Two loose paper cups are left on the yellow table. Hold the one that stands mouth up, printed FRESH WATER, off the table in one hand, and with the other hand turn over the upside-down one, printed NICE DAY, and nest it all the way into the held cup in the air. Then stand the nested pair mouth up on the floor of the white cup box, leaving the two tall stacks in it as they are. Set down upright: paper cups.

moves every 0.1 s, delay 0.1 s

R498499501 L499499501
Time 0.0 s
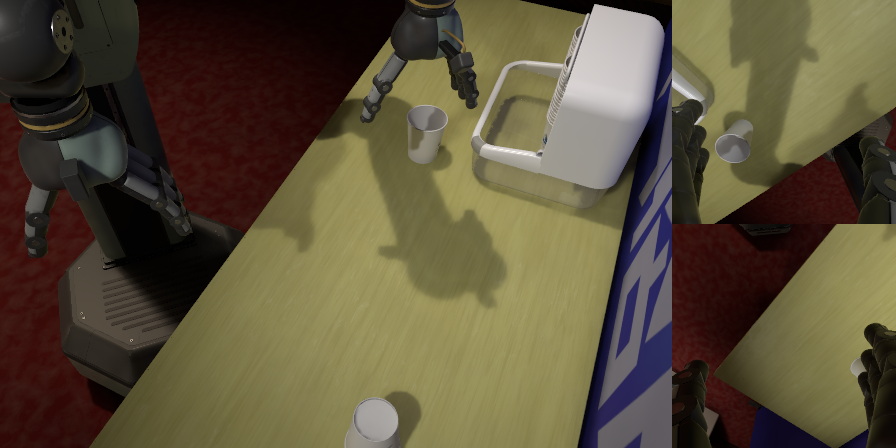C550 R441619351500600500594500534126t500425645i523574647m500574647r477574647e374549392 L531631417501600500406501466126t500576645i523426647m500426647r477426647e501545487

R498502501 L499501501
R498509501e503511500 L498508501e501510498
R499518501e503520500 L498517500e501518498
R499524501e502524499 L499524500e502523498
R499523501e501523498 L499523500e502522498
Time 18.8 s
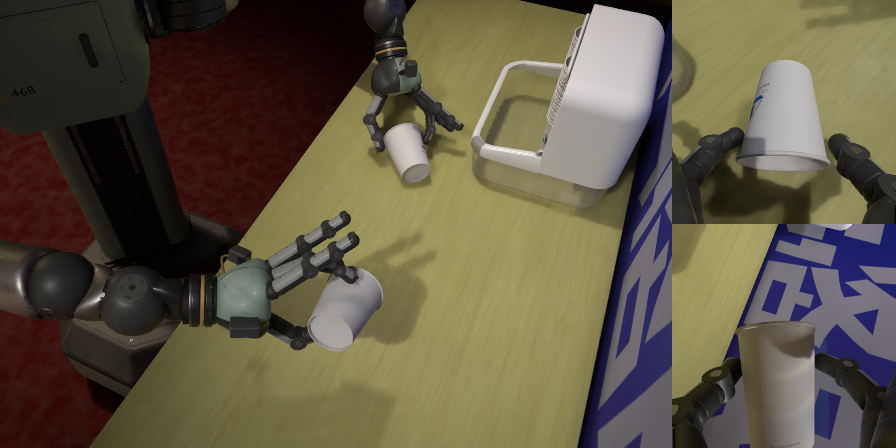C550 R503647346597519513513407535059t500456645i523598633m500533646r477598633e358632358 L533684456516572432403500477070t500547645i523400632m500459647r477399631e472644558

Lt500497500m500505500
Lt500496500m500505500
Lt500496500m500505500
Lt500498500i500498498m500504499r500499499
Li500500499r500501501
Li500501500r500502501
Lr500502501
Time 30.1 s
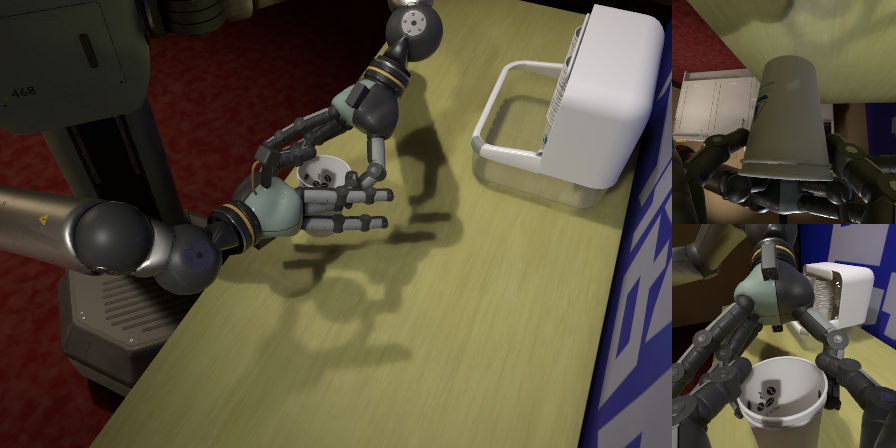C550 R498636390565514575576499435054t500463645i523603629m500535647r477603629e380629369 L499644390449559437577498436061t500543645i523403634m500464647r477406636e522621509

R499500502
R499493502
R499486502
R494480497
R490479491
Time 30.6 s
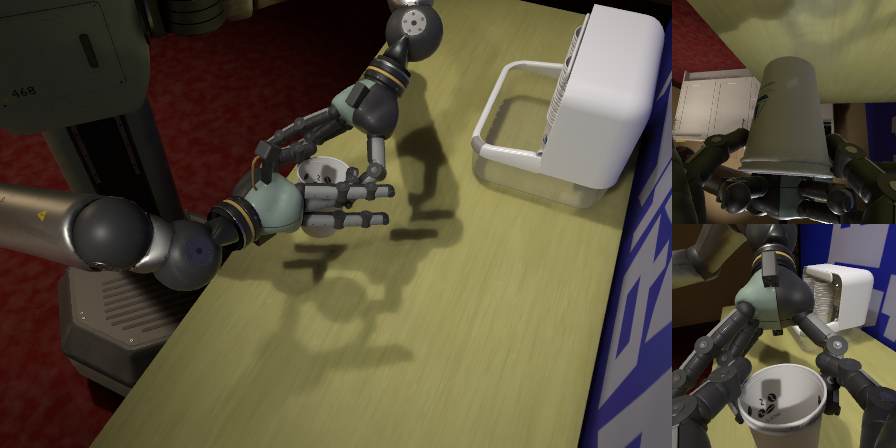C550 R498631389565514575576499435054t500463645i523603629m500535647r477603629e380627369 L499644390449559437577498436062t500543645i523403634m500464647r477406636e522621509

R491486492
hold
R498499502500499500500
hold
hold
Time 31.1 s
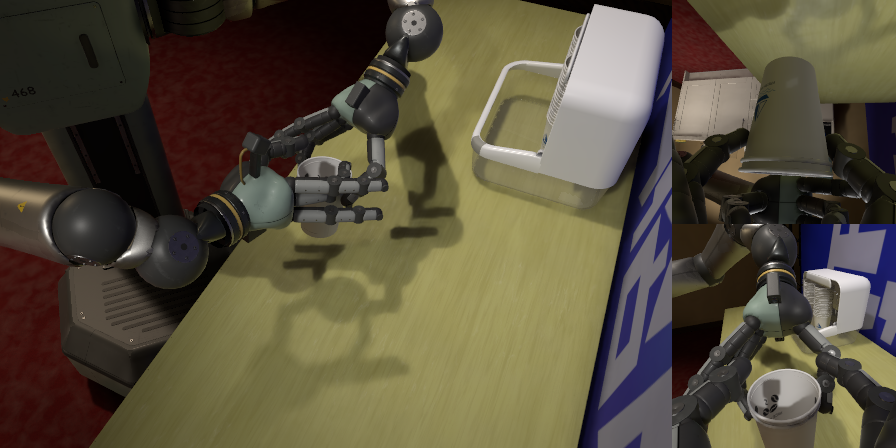C550 R496628387564514576576499435054t500463645i523603629m500535647r477603629e379625368 L499644390449559437577498436061t500543645i523403634m500464647r477406636e522621509

R493499495 L508497510501494499500
R487498488e491496494 L519495521501486499500e489504526
R481496481 L530493532501478498500
R477496477 L537492538502473498500
R475496474 L541493541503471498500
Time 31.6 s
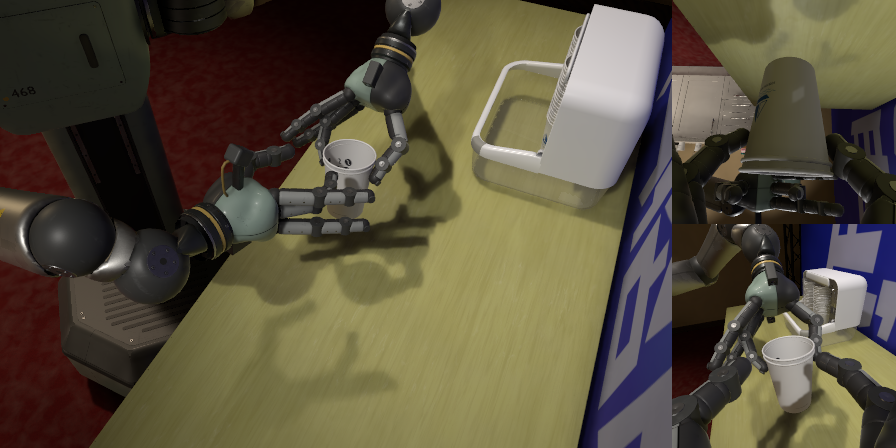C550 R489627379564514575576499435054t500463645i523603629m500535647r477603629e374623365 L512642403471561426592498461061t500543645i523403634m500464646r477406636e515623525

R476497475 L541494540503471498500
R478497477 L542496540503470499500e479506529
R481497481 L542497541503470499500e481505524
R486498487 L541498540503471499500e484502519
R490498490 L542500540503470500500e485498516
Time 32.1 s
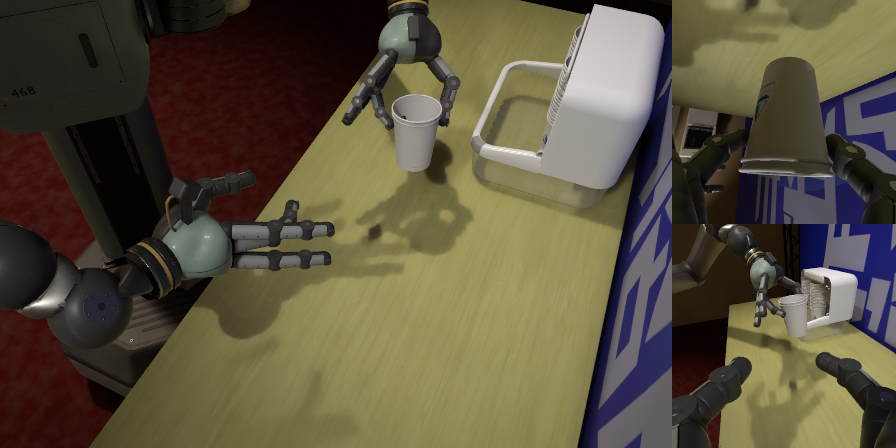C550 R479626368564514575576499435054t500463645i523603629m500535647r477603629e368619362 L536640424514565425599497515061t500543645i523403634m500464646r477406636e502625540

R494499496 L541502539503470501500e484488515
R497498499 L542503539502470501500e485485513
L542504539502471501500e490487508
L541506538501471502500e494487504
L542509538501470502500e494479503
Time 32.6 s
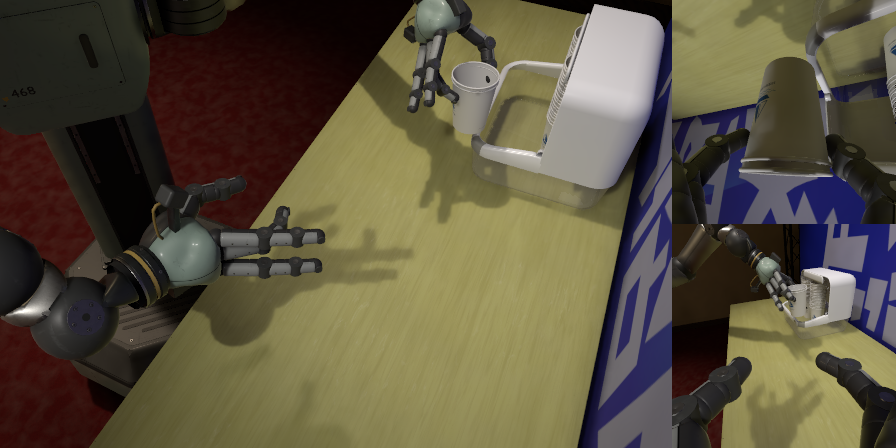C550 R478626366564514576576499435054t500463645i523603629m500535647r477603629e368618362 L560643446548569445576498564061t500543645i523403634m500464646r477406636e495619547

L541509537501471502500e499478498
L537508533501474502500e505485494
L531507528500478502500
L523506521500483502500e506489493
L516504514500489501500e503485494
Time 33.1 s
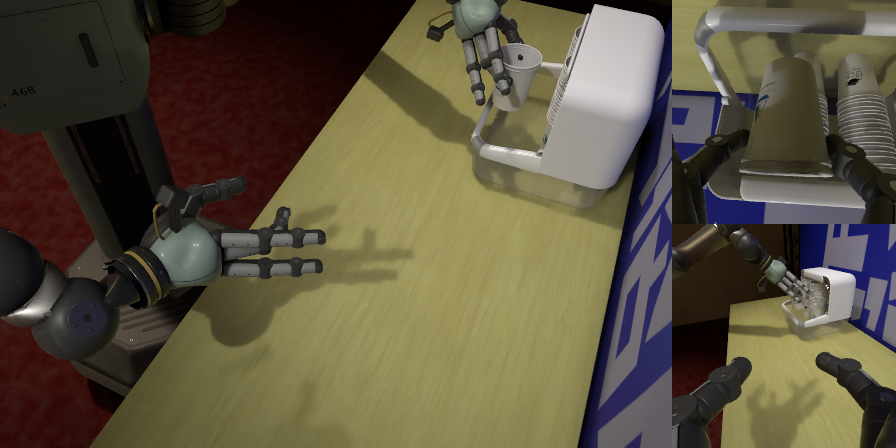C550 R478626366564514576576499435054t500463645i523603629m500535647r477603629e368618362 L579647463563572470542501591061t500543645i523403634m500464646r477406636e496611545

L508501508500494500500e501487496
Le501495498
hold
hold
L506501505500496500500
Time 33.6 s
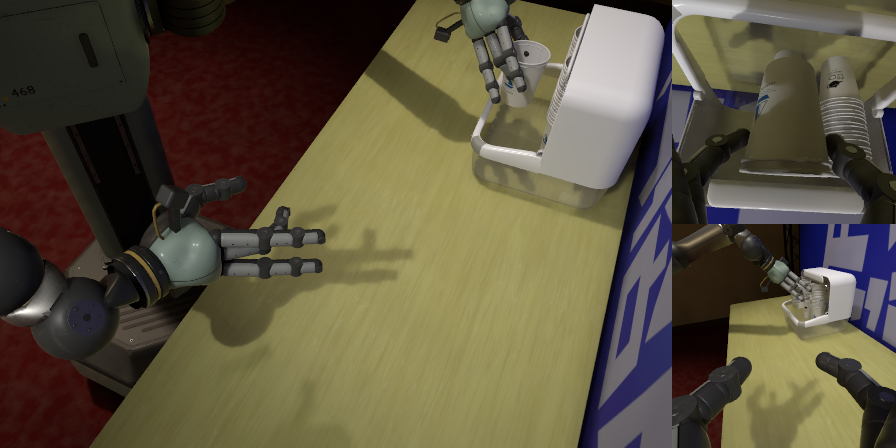C550 R478626366564514576576499435054t500463645i523603629m500535647r477603629e368618362 L581648465565572474537501593061t500543645i523403634m500464646r477406636e496608545

L515502512500492500500
L521506516500489500500
L521510517500488499500
L516518513500491499500
L510526509500494499500
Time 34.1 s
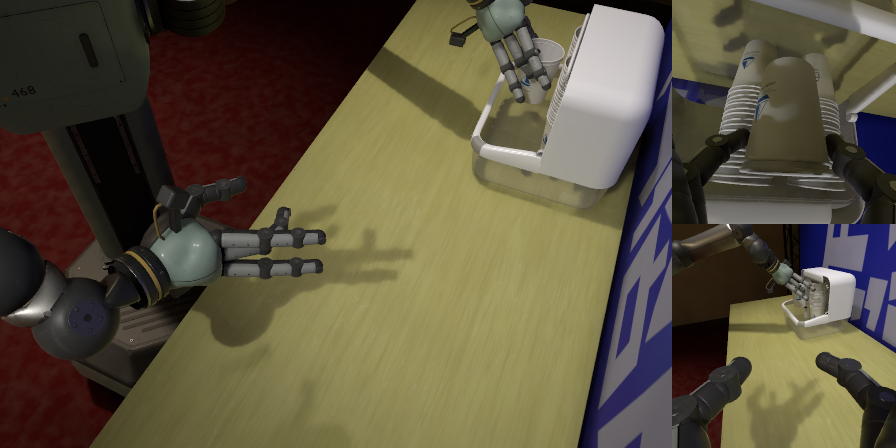C550 R478626366564514576576499435054t500463645i523603629m500535647r477603629e368618362 L591654472568572486520501598061t500543645i523403634m500465646r477406636e499607542

L504531505
L500532502e502508500
L498527500500500500500e502508500
L498521500
L499514501
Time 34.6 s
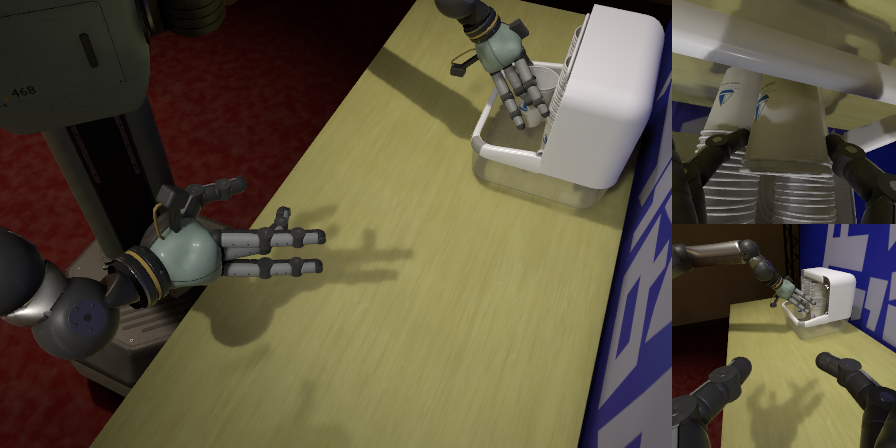C550 R478626366564514576576499435054t500463645i523603629m500535647r477603629e368618362 L592669474569572488517500599061t500543645i523403634m500465646r477406636e499610542

L499510501
L498509501
L498508500
L499507500
L499504500
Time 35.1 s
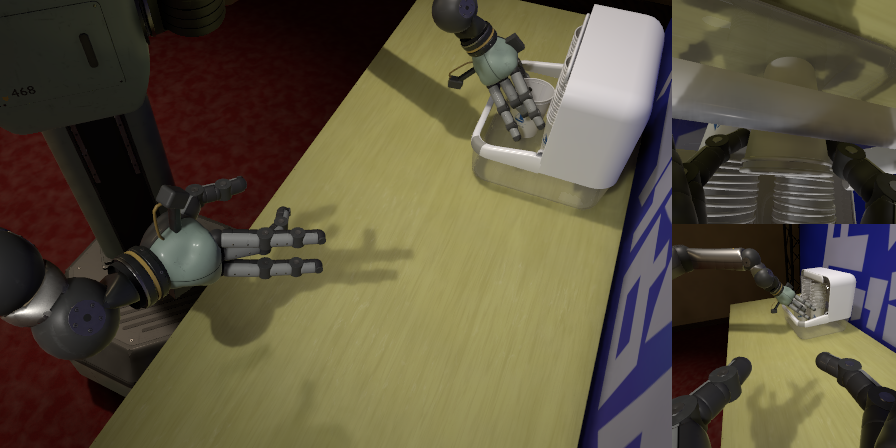C550 R478626366564514576576499435054t500463645i523603629m500535647r477603629e368618362 L592675473569572488517500599061t500543645i523403634m500465646r477406636e499610542

hold
L499500501
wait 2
Lt500498500m500504500
Lt500499500i500499500m500501500
Lt500501500m500499500
hold
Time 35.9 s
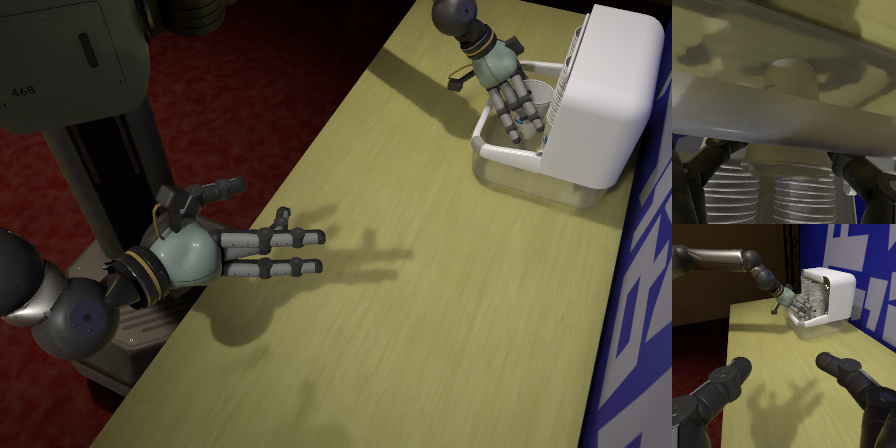C550 R478626366564514576576499435054t500463645i523603629m500535647r477603629e368618362 L592675474569572488517500599061t500543645i523403634m500464646r477406636e499611542

Lt500501500i500500501m500499500
Lt500502500i500502502m500499500
Lt500504500i500501501m500497500
Lt500507500i500498499m500490500r500497498
Lt500507500i500496496m500490500r500495496
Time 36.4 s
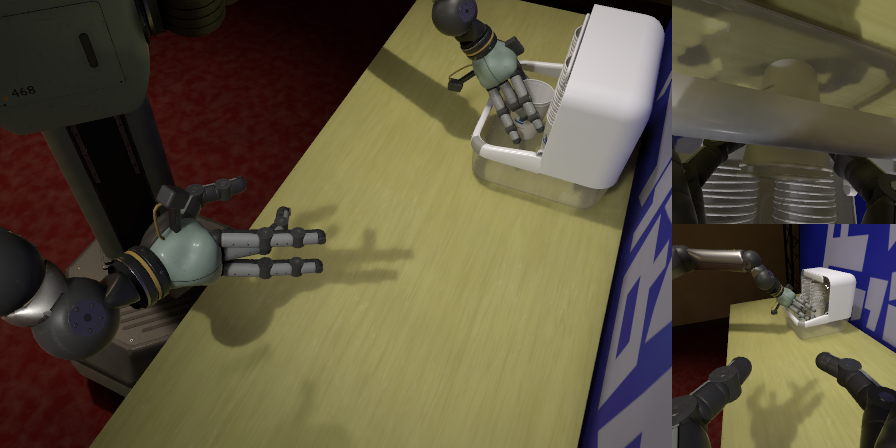C550 R478626366564514576576499436054t500463645i523603629m500535647r477603629e368618362 L592676474569572488517500599065t500545645i523404635m500462646r477406636e499611542

Lt500504500i500495495r500494495
Lt500501500i500495496r500495496
Lt500499500r500496497
L498498501
L495494502
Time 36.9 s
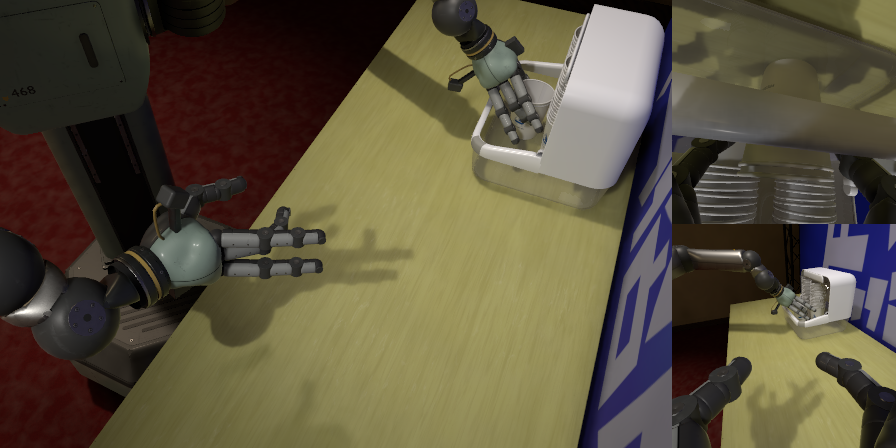C550 R478626366564514576576499436054t500463645i523603629m500535647r477603629e368618362 L592675474569572488517500599079t500550645i523397629m500453646r477398629e499610542

L491488502
L487482503
L485478502
L485474503
L485471503i500500499e494496504
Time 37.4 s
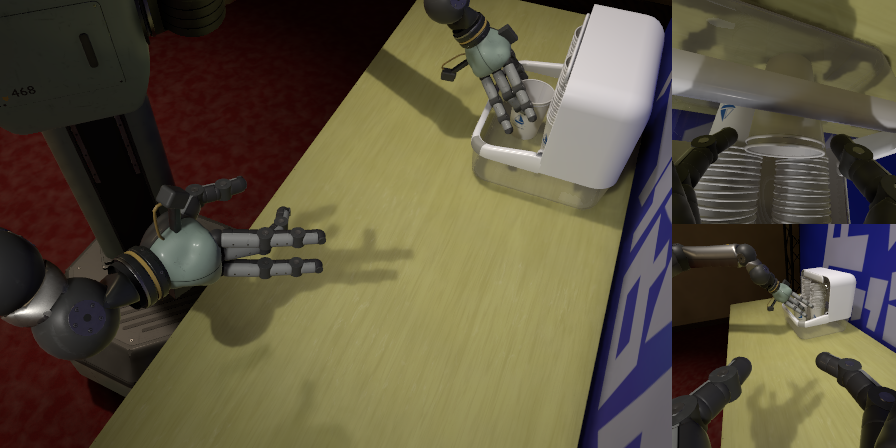C550 R478626366564514576576499436054t500463645i523603629m500535647r477603629e368618362 L587668475569571488517500599079t500549645i523398630m500453646r477398629e495608545

L484469503e494497504
L483471503i500499499
L479475505i500496496
L475481505i500496496
L477486505e488489506
